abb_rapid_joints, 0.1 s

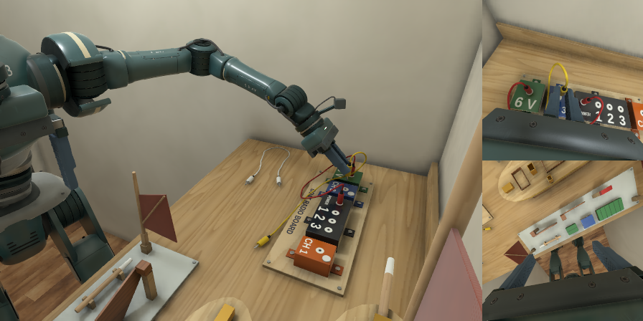R joints 109 18 -82 92 -71 103 -103, 416 -26 292, 0 0 -100, 0 -100 0, 110. L joints 86 84 -99 83 -107 34 -155, 540 597 108, 69 18 -70, 26 -97 0, 12. Torso joints 409. Base. Camera 815 -73 516, -59 64 -49, 74 68 -1
T_ROB_R: MoveAbsJ [109.3,18.0,-82.0,91.7,-70.7,102.9,-102.7], vmax, fine, tool0;
T_ROB_R: g_MoveTo 110.0;
T_ROB_L: MoveAbsJ [86.1,83.8,-98.7,83.3,-107.5,33.8,-154.5], vmax, fine, tool0;
T_ROB_L: g_MoveTo 11.5;
Set_torso [409.4];
Set_base [0.0,0.0,0.0];

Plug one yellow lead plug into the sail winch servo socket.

T_ROB_L: MoveAbsJ [87.7,83.5,-101.6,82.6,-107.2,32.5,-154.1], vmax, fine, tool0;
T_ROB_L: g_MoveTo 0.0;
